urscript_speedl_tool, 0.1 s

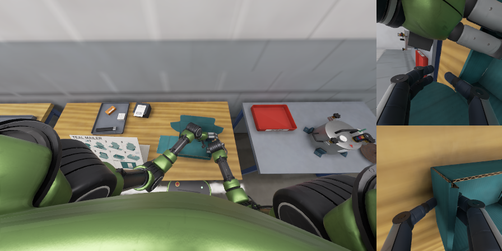R 169 946 269, -27 94 20, -96 -29 7, 8, tips 0 -12 144, 12 13 146, -12 14 145. L 189 860 341, 86 50 7, -50 86 -4, 20, tips 0 19 145, 12 -19 147, -12 -19 147. Base. Camera 983, 0 89 46, 100 0 0

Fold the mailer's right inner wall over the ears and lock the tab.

speedl(in_tool([0.000, 0.000, 0.000, 0.00, 0.00, 0.00]), a=5) # right
rq_move(254) # right
set_thumb([0.000, 0.000, 0.000]) # right
set_index([0.000, 0.000, 0.000]) # right
set_middle([0.000, -0.015, -0.013]) # right
speedl(in_tool([0.000, 0.022, 0.013, 0.00, 0.00, 0.00]), a=5) # left
rq_move(213) # left
set_thumb([0.000, 0.000, 0.000]) # left
set_index([0.000, 0.000, 0.000]) # left
set_middle([0.000, 0.000, 0.000]) # left
set_base([0.000, 0.000, 0.00])
